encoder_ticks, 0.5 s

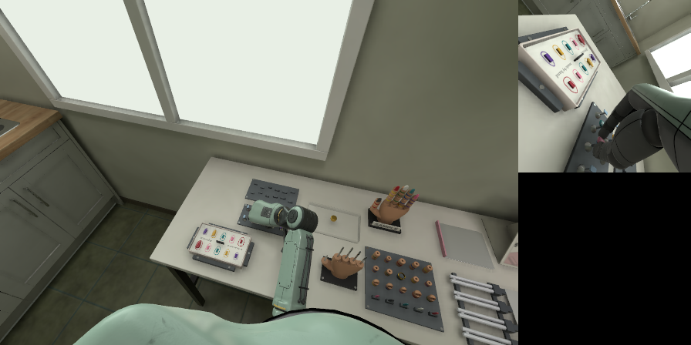R joints -28 3 106 39 -82 -85, 441 343 48, 32 22 -92, -35 93 10, 0, tips 19 42 149, 21 71 150, 8 53 85, -13 49 76. Torso joints 669. Base. Head 41 49. Camera 89 52 847, 50 44 -75, 66 -75 0
1729,2079,3258,2494,1119,1079,0,19,42,149,21,71,150,8,53,85,-13,49,76,669,0,0,2048,2517,2601

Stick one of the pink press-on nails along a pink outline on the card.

1666,2087,3303,2466,1048,1213,0,19,46,148,22,68,150,8,53,85,-13,49,77,669,0,0,2048,2515,2601
